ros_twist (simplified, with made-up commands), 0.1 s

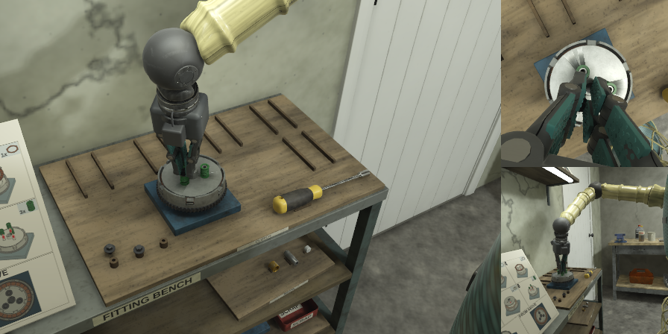R 721 -12 124, 14 -17 -98, -77 -63 0, 9. Base. Camera 105 406 747, 56 -52 -65, -64 -77 6

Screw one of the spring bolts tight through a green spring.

twist: {linear: {x: -0.025, y: -0.008, z: -0.001}, angular: {x: 0.00, y: 0.02, z: -2.11}}
gripper: {position: 0.000}
cmd_vel: {linear: {x: 0.000, y: 0.000}, angular: {z: 0.00}}
